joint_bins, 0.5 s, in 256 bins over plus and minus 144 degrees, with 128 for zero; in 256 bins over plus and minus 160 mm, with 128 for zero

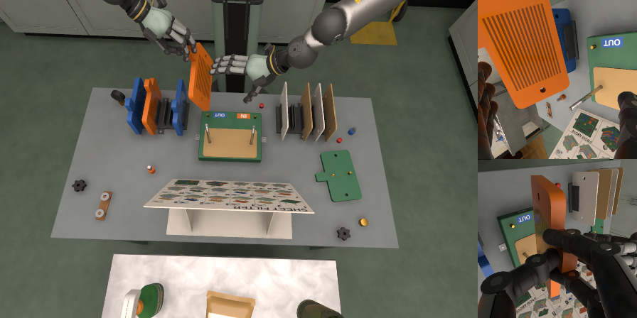R joints 108 70 -115 133 -42 13 67, 413 -131 301, 7 64 -76, -1 77 64, 8, tips 0 -5 140, 23 -5 142, 0 20 148, -23 -5 143. L joints 87 45 -101 108 -38 20 52, 486 9 257, -9 -72 -68, 23 65 -72, 126, tips 0 75 145, 23 -74 147, 0 -74 147, -23 -74 147. Torso joints 864. Base. Camera 987 32 906, -37 1 -93, -4 100 3

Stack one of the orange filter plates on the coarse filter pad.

123 129 127 128 137 128 124 0 128 128 128 128 128 128 128 126 126 128 129 128 121 132 130 133 138 122 137 255 128 128 128 128 128 128 128 128 128 128 128 128 129 128 128 128
